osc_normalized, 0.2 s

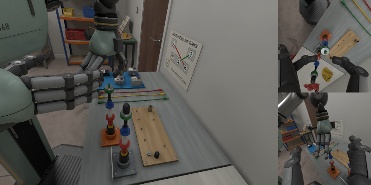R 369 -190 372, 30 95 -7, 94 -30 -12, 126, tips 0 -75 145, 23 74 147, 0 74 147, -23 74 147. L 419 -56 290, 0 -1 -100, 62 79 -1, 34, tips 0 27 129, 23 -100 131, 0 -25 131, -23 -102 129. Base. Camera 531 -424 503, -3 83 -56, 99 9 9

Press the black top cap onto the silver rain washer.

[-0.001, -0.002, 0.000, 0.000, 0.000, 0.000, -1.00, 0.000, 0.000, 0.000, 0.000, 0.000, 0.000, 0.000, 0.000, 0.000, 0.000, 0.000, 0.000, 0.049, 0.054, 0.018, -0.019, -0.019, 0.020, 0.47, 0.000, -0.009, -0.001, 0.000, 0.000, 0.000, 0.000, 0.000, 0.000, 0.000, 0.000, 0.000, 0.000, 0.000, 0.000]
